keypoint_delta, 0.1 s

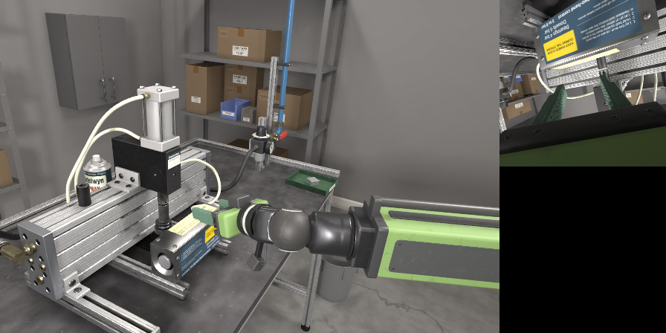R -66 396 683, -60 30 74, -78 0 -63, 60. Camera 574, 2 39 92, 100 -6 0

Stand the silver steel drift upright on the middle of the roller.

done
